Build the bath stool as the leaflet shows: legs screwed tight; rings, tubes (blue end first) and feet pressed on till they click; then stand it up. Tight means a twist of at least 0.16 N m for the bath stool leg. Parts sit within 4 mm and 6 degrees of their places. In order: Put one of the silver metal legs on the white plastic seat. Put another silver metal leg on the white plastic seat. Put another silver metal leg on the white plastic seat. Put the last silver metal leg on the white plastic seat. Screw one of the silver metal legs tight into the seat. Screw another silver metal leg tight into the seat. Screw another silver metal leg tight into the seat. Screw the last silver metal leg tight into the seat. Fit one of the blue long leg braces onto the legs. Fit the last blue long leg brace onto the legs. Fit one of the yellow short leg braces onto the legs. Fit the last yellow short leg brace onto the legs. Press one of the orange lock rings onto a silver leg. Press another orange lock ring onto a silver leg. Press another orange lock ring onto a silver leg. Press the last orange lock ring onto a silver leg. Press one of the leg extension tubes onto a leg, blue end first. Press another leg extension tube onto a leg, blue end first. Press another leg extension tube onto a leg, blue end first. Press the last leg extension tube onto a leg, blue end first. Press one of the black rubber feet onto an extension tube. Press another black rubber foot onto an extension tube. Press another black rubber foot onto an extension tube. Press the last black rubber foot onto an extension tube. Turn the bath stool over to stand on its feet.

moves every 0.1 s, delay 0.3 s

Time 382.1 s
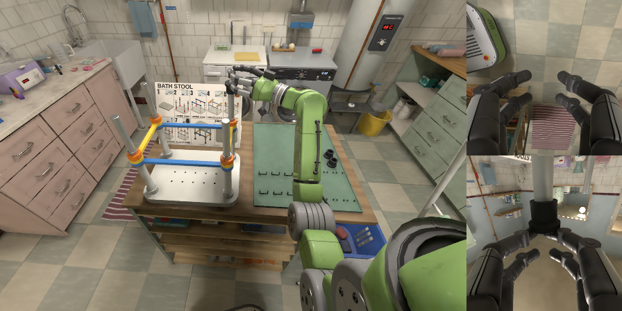C546 R501564403418492557443500418010t518485647i518511645m482514646r482485647e548615306 L350663229500600500400500503034t518525646i518475646m482475647r482525647e425616231 E487546

R515477515499509487500t500490499i500505498m500513500r500487500
R525489522498514478500t499497499i500495498
R534504524496517471500i500492499r500496500
R540521522495517467500i500494500
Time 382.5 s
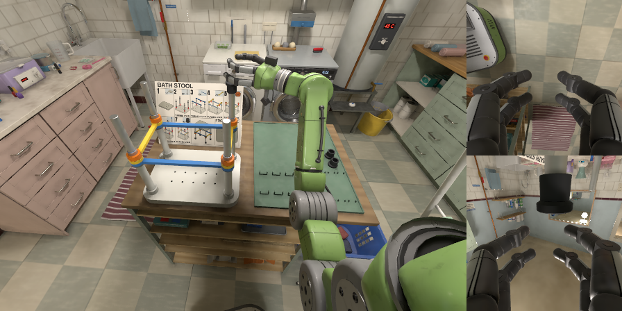C546 R503557405420499560440502420051t519470648i518538648m482523646r482477647e549610308 L350663228500600499400500503034t518525646i518475646m482475647r482525647e426615230 E487546

R541532515495515466500i500497500e498484502 Le500501500
R540539508494513466500
R539543503493511467500
R538544500493509467500
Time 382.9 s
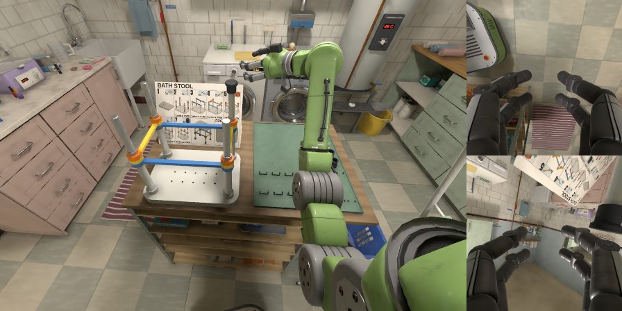C546 R518563416443533575430528435045t518470647i518531647m482530646r482471647e550598315 L350663228500600500400500502034t518525646i518475646m482475647r482525647e426615230 E487546

R537544498492507466500
R537545497491505466500
R538545496490504466500
R538545495489503465500
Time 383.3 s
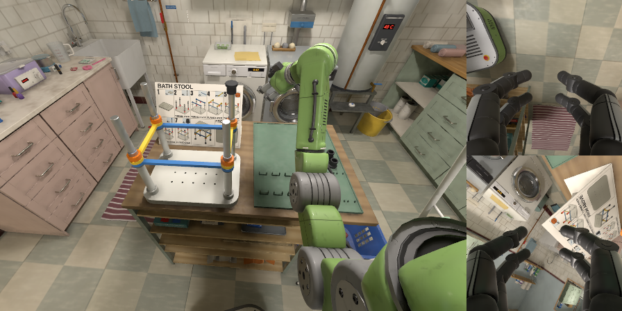C546 R538585418482563576444557440044t518470647i518530647m482530646r482471647e547599314 L350664228500600500400500503034t518525646i518475646m482475647r482525647e426616230 E487546

R539543494488502464500
R540542493487500463500
R540543492486499462500
R541543492484498461500
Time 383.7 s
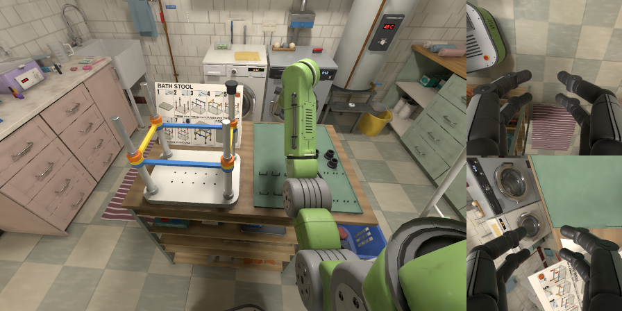C546 R553602416516573567470568433044t518470647i518530647m482530646r482471647e545603314 L350664228500600500400500503034t518525646i518475646m482475647r482525647e426616230 E487546

R540542492483497460500
R540540493483496460500
R537537494483495462500
R533533494483495464500
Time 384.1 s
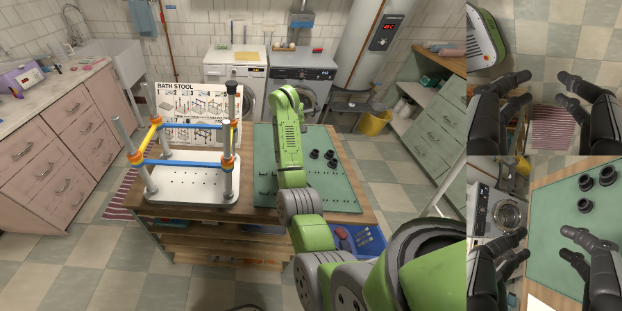C546 R572620413554566552508557419044t518470647i518530647m482530646r482471647e542612312 L350664228500600500400500503034t518525646i518475646m482475647r482525647e426616230 E487546

R528529495485495469500
R522524496488496475500
R517517497491497481500
R512512497493497487500
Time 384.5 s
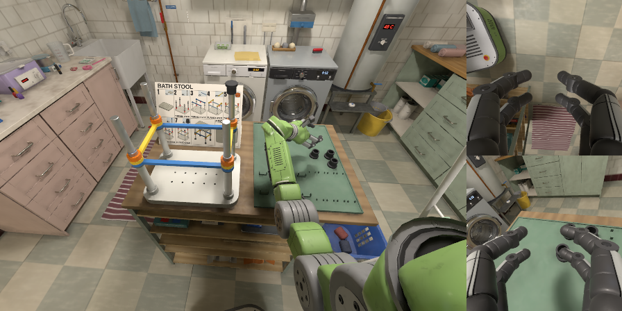C546 R588634411581541542536522409044t518470647i518530647m482530646r482471647e542621309 L350664228500600500400500503034t518525646i518475646m482475647r482525647e426616230 E487546

R506507498497498493500
hold
hold
R500500499500500500500
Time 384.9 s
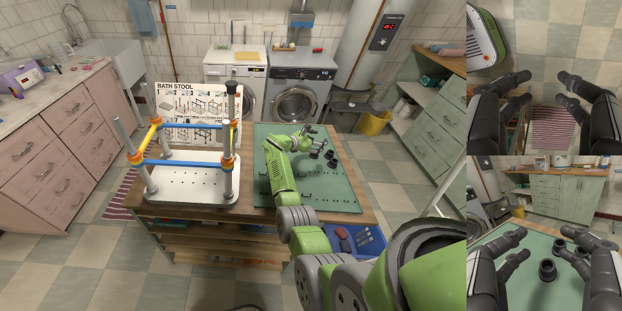C546 R594640410587525542543501410044t518470647i518530647m482530646r482471647e543625307 L350664228500600500400500503034t518525646i518475646m482475647r482525647e426616230 E487546

R501502499
R503511500
R506522501
R506526501
R505524501
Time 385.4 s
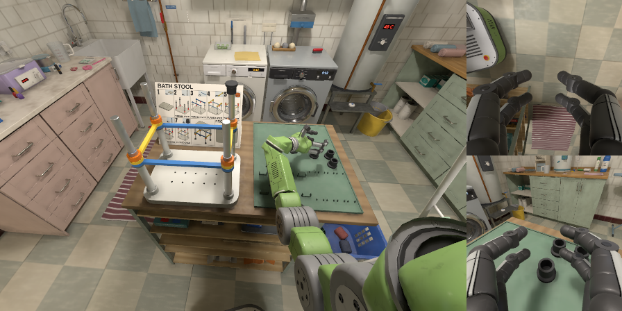C546 R595641410588524542543500410044t518470647i518530647m482530646r482471647e543626307 L350664228500600500400500503034t518525646i518475646m482475647r482525647e426616230 E487546

R505522501e502503505
R505518501
R503511500
hold
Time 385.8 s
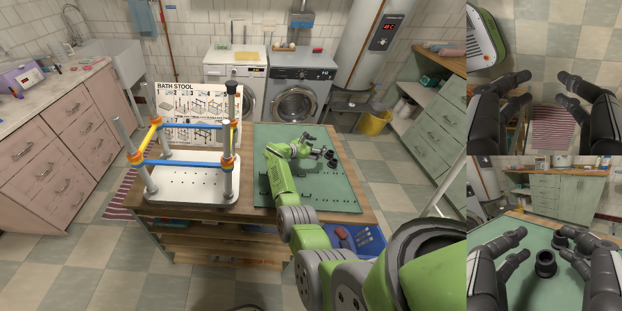C546 R596651411588524542543500410044t518470647i518530647m482530646r482471647e544626308 L350664228500600500400500503034t518525646i518475646m482475647r482525647e426616230 E487546

hold
Rt500503500i500497500m500498500r500503500
Rt500505500i500495500m500495500r500505500
Rt500505500i500495500r500505500
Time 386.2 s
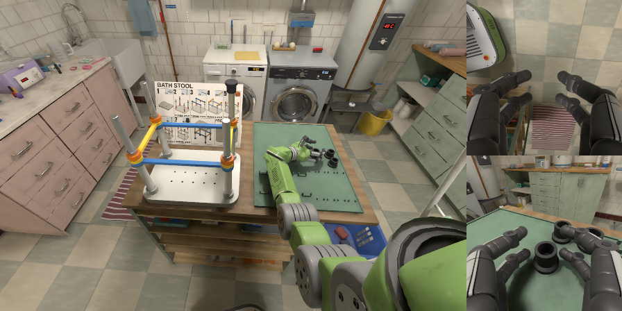C546 R598655411588524542543500410044t518470647i518530647m482530646r482471647e544626309 L350663228500600500400500502034t518525646i518475646m482475647r482525647e426616230 E487546

Rt500505500i500495500m500495500r500505500
Rt500505500i500495500m500495500r500504500
Rt500502500i500498500m500499500r500502500
Rt500506498i500491497m500491498r500509497
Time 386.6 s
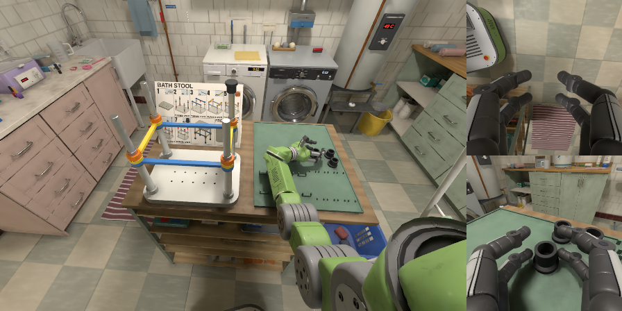C546 R598655411588524542543500410035t518475647i518525647m482526646r482475647e544626309 L350663228500600500400500503034t518525646i518475646m482475647r482525647e426616230 E487546

Rt500510496i500485494m500484495r500517494
Rt500510496i500484494m500483494r500517494
Rt500496501i500505502m500498500r500500501
Rt500492503
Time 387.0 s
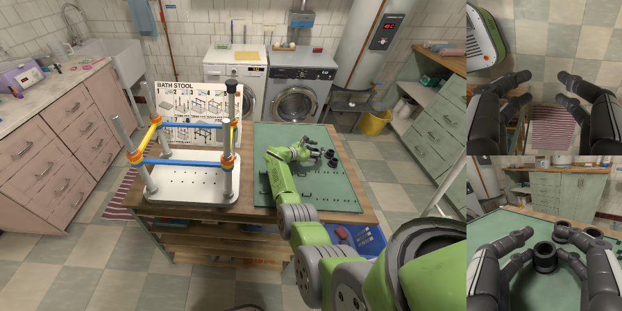C546 R598655411588524542543500410018t518483645i518516644m482523646r482479646e544626309 L350663228500600500400500503034t518525646i518475646m482475647r482525647e426616230 E487546

hold
hold
R501484499m500497501
R500469499m500497500
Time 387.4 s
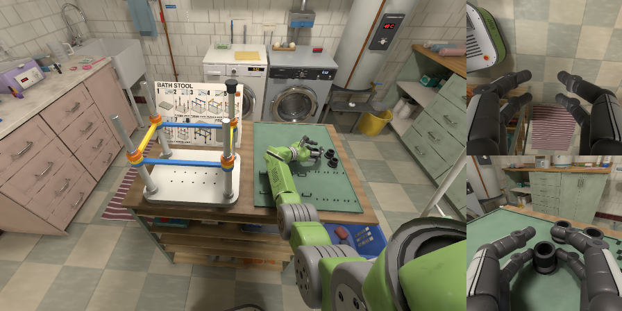C546 R598655411588524542543500410022t518480646i518518646m482523647r482478647e544626309 L350663228500600500400500503034t518525646i518475646m482475647r482525647e426616230 E487546

R497461497502499501500m500496500r500502499
R493462494504499501500m500496499r500503499
R488463492508498502500
R482465490511497504500
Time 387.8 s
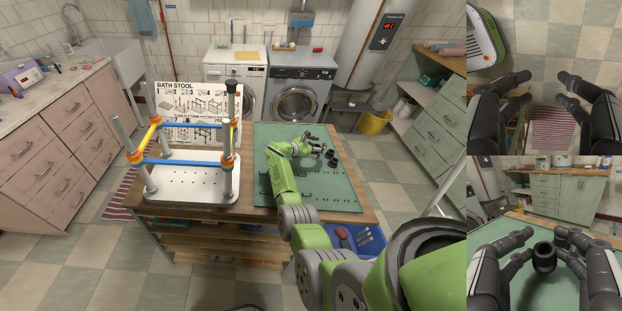C546 R597645411587524543544501410026t518479646i518521646m482523648r482477647e544626307 L350663228500600500400500503034t518525646i518475646m482475647r482525647e426616230 E487546

R473463486514496507500r500504499
R466460483517495510500m500496498
R461459481520494513500
R459460480521494515500m500495498r500505499
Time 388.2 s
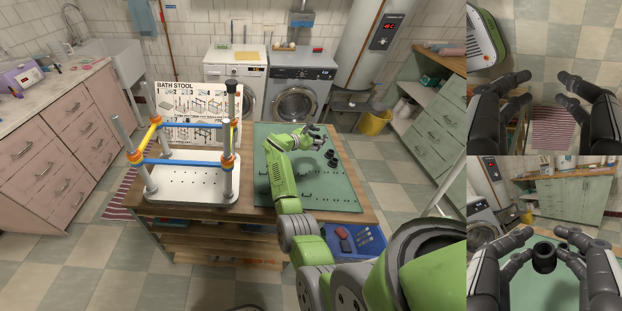C546 R590631408584523549547515413026t518479646i518521646m482522647r482477647e543628302 L350663228500600500400500503034t518525646i518475646m482475647r482525647e426616230 E487546

R458461480521493517500
R457463480521493519500
R457464480520493521500r500506498
R457464481520492523500
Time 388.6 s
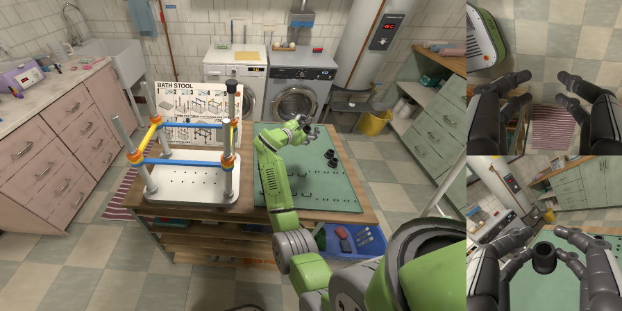C546 R572613400574522564548549427026t518479646i518521646m482522647r482477647e539630292 L350663228500600500400500503034t518525646i518475646m482475647r482525647e426616230 E487546

R457463481521491525500
R457463480520490527500e492499493
R457463480519490529500e492499496
R458463480519489531500e492496496 Le500496500
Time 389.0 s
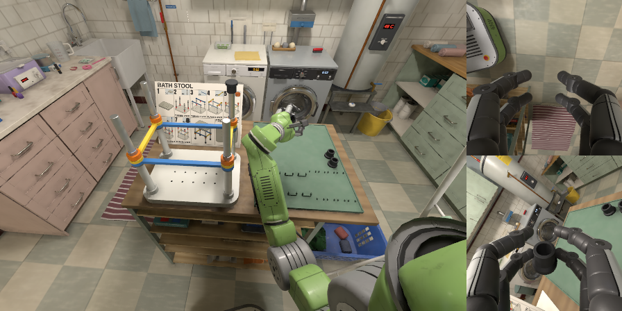C546 R553597392558522579534581453026t518479646i518521646m482522647r482478647e536630285 L350663228500600500400500503034t518525646i518475646m482475647r482525647e426616230 E487546

R459461480518488534500m500494498r500506498e493494496
R461461480517487535500e493494498
R462462479515485537500e494495498
R463462478514484539500r500506499e495495498
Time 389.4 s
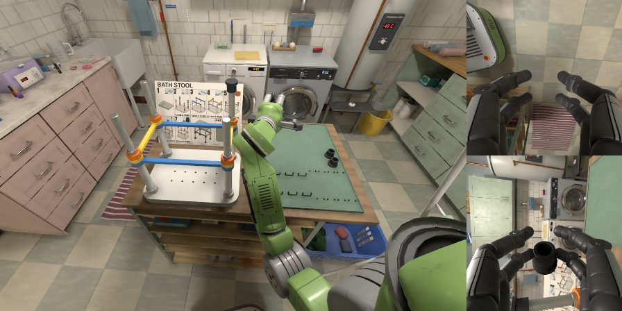C546 R533581384535517592498598482026t518479646i518521646m482522647r482478646e533629282 L350663228500600500400500503034t518525646i518475646m482475647r482525647e426615230 E487546

R466465477512483539500m500493499e498497496
R468470476510482539500e501502495 Le500499500
R471478473508480540500
R474488472506479540500
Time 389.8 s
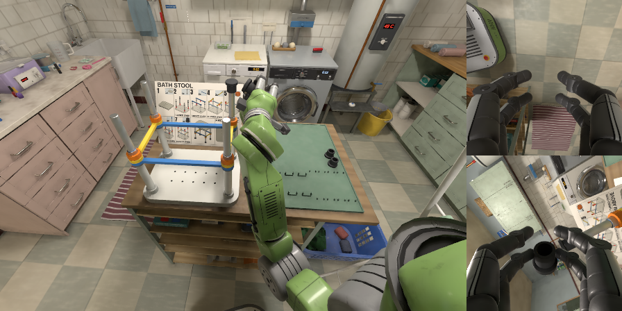C546 R514562373503506600442581497026t518479646i518521646m482522646r482479647e530627280 L350662229500600500400500503034t518525646i518475646m482475647r482525647e426615230 E487546

R479499472504479539500
R483508473502479536500m500493498
R488514478501480531500
R492517484500483525500
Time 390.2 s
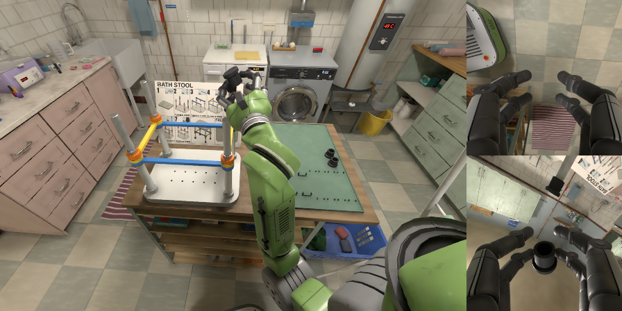C546 R502555363478492597411543483026t518479646i518521646m482522647r482478647e532629276 L350662229500600500400500502034t518525646i518475646m482475647r482525647e426614230 E487546

R495523491500489517500r500507498
R498528496500494509500m500493498
R500527498
R501522499
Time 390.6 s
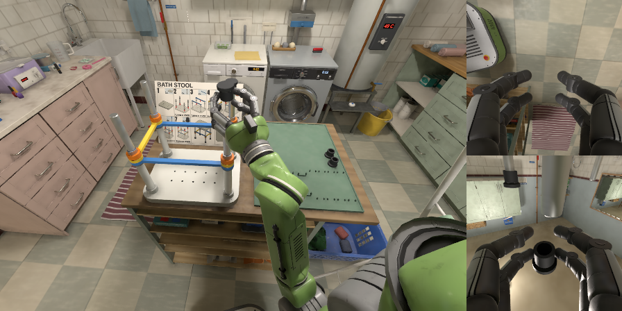C546 R496562354459476588409502459026t518479646i518521646m482521647r482478647e543639259 L350662229500600500400500503034t518525646i518475646m482475647r482525647e426614231 E487546

R501513500
R501505500
hold
Rr500508498
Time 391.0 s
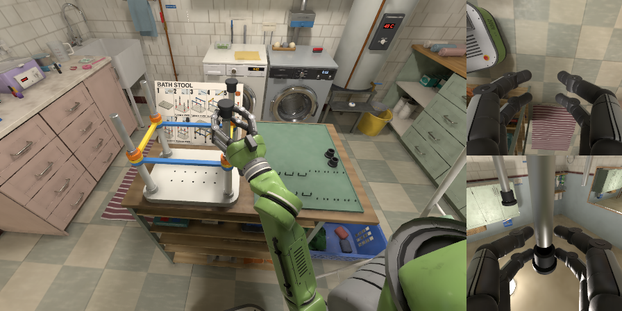C546 R496571353458475587410500456026t518479646i518521646m482521647r482478647e547642251 L350662229500600500400500503034t518525646i518475646m482475647r482525647e426614231 E487546

Rm500492497
hold
hold
R501501499
R501503499
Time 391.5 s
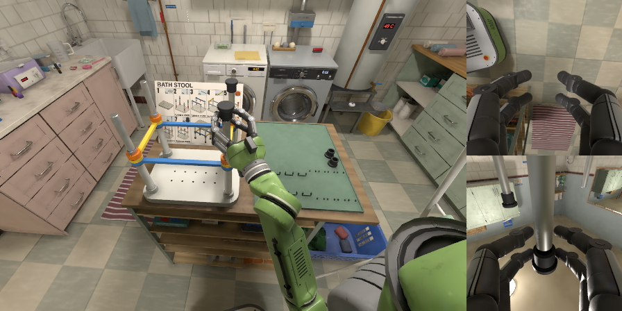C546 R496572354458475587410500456026t518479646i518521646m482522647r482478647e547642251 L350662229500600500400500503034t518525646i518475646m482475647r482525647e426614231 E487546

R501503499r500509498
R501503500m500491498
R501505500
R502506500
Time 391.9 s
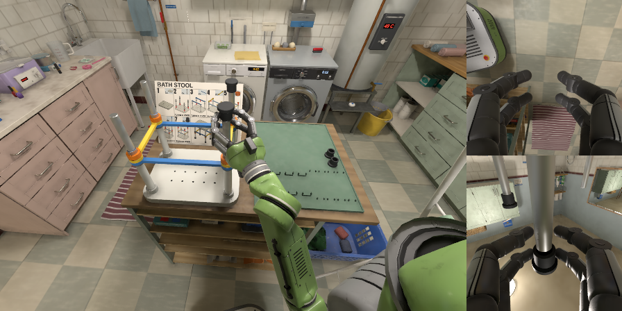C546 R496573353458475587410500456026t518479646i518521646m482522646r482478647e547642250 L350662229500600500400500503034t518525646i518475646m482475647r482525647e426614231 E487546

R502505499r500510497
R501503499
hold
Rm500490497
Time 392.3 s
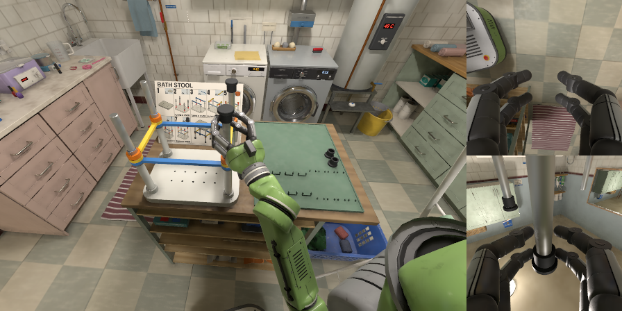C546 R496575354458475587410500456026t518479646i518521646m482522647r482478647e548642249 L350662229500600500400500503034t518525646i518475646m482475647r482525647e426614231 E487546

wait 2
R501507500
R502513499t500497500i500504500m500493498r500507497
R502510499t500494500i500507500m500497498r500503497
Rm500498498r500502497
